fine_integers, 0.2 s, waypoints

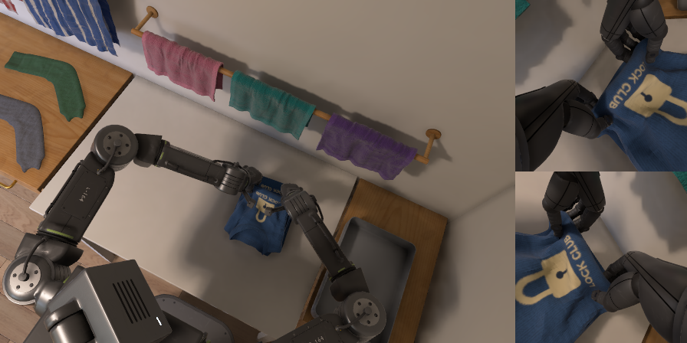R 566 -146 892, -9 -3 -100, 89 44 -9, 5, tips 13 35 103, 15 53 105, 3 52 105, -11 49 103, -24 47 92. L 559 -35 892, -10 1 -100, -96 27 10, 1, tips 18 -37 102, 17 -53 106, 3 -49 105, -11 -45 102, -23 -46 91. Base. Camera 118 -180 1999, 41 12 -90, 44 -90 8
56576,-14624,89238,-16318,-26102,1097,494,1280,3506,10267,1531,5331,10545,339,5189,10504,-1083,4860,10275,-2353,4735,9198,55905,-3485,89243,18550,-24465,-1074,121,1821,-3712,10207,1657,-5278,10552,300,-4907,10454,-1108,-4533,10232,-2275,-4593,9143,0,0,0

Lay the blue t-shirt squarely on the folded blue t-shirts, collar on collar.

57490,-14609,88395,-16394,-26106,958,0,1660,6003,8894,1661,3600,9848,343,4343,10114,-1085,4680,10201,-2339,4827,9201,56847,-3373,88411,18567,-24489,-1078,0,1653,-5996,8908,1669,-3333,9756,364,-4159,10090,-1081,-4514,10219,-2264,-4591,9143,19,23,2
